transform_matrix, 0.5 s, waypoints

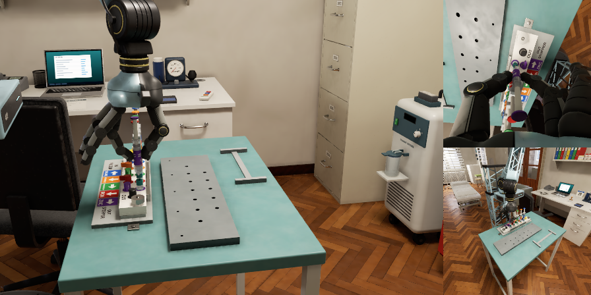R 465 -287 128, -5 -1 -100, -100 -7 5, 13, tips 0 -20 176, 30 108 169, 0 16 178, -30 108 169. Camera 395 -1228 466, 25 91 -34, 96 -27 -1
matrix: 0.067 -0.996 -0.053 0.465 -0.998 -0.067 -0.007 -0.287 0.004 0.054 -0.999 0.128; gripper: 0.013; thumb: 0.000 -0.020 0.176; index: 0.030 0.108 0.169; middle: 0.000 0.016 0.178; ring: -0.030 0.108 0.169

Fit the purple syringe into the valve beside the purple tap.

matrix: 0.097 -0.995 -0.039 0.465 -0.995 -0.097 -0.004 -0.286 0.000 0.039 -0.999 0.117; gripper: 0.000; thumb: 0.000 -0.011 0.173; index: 0.030 0.099 0.175; middle: 0.000 0.001 0.172; ring: -0.030 0.097 0.175
